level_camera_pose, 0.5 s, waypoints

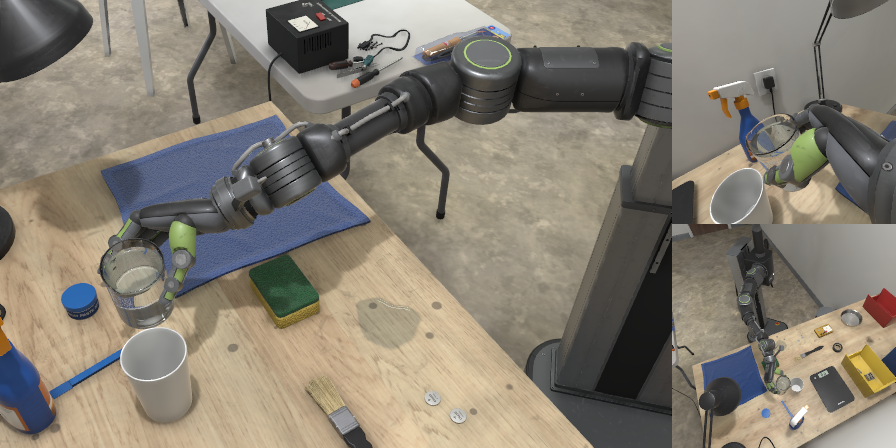R -234 612 545, -41 59 -70, -89 -9 44, 62, tips 13 8 113, 25 86 113, 7 86 114, -12 86 111, -28 81 97. Camera 1652, 0 69 72, 100 0 0
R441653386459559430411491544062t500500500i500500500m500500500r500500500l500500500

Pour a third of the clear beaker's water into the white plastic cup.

R443653383448577464415457531048t506544489i500484501m500488499r500495500
